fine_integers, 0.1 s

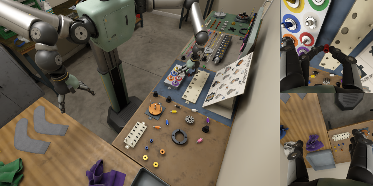R 324 -455 1268, 0 0 -100, 0 100 0, 126, tips 0 -75 145, 23 74 147, 0 74 147, -23 74 147. L 516 307 977, -4 -2 -100, 86 50 -4, 11, tips 0 15 145, 23 -92 138, 0 -13 147, -23 -93 137. Base. Camera 822 -515 1789, -46 42 -78, 73 68 -6
32412,-45527,126763,-7,-31399,-24,12610,0,-7530,14509,2303,7362,14674,0,7362,14674,-2303,7362,14674,51631,30735,97689,-15512,-27011,525,1105,0,1543,14507,2303,-9240,13756,0,-1332,14686,-2303,-9271,13692,0,0,0

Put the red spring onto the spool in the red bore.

32442,-45552,126742,-8,-31407,-18,12610,0,-7528,14510,2303,7360,14675,0,7360,14675,-2303,7360,14675,47640,28370,99164,-15491,-26944,663,0,0,1239,14417,2303,-9699,13362,0,-896,14491,-2303,-9379,13628,3,16,1
